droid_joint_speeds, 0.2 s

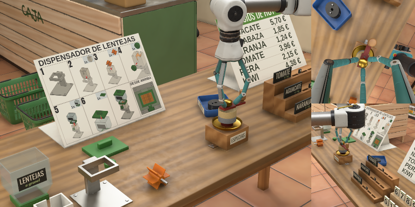R joints 97 36 -88 97 -88 93 78, 517 -78 141, 0 0 -100, -96 28 0, 32, tips 0 -22 199, 20 12 199, -20 11 199. Torso joints 292. Camera -355 1088 818, 65 -63 -43, -71 -71 -3

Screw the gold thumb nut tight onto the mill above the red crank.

[0.01, 0.02, 0.00, 0.03, 0.00, -0.02, -2.14, 0.80, 0.000, -0.005, 0.000, 0.000, 0.000, 0.000, -0.005, 0.005, 0.000, -0.002]
